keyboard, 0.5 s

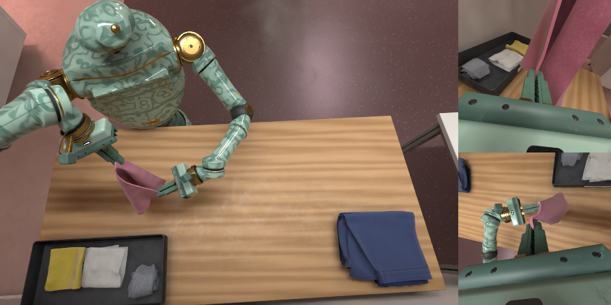R -302 651 231, 33 91 -25, -91 23 -34, 3. L -240 875 192, -89 26 -36, -38 -1 93, 3. Base. Camera 1108, 0 93 36, 100 0 0

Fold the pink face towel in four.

R> x3 L> z2
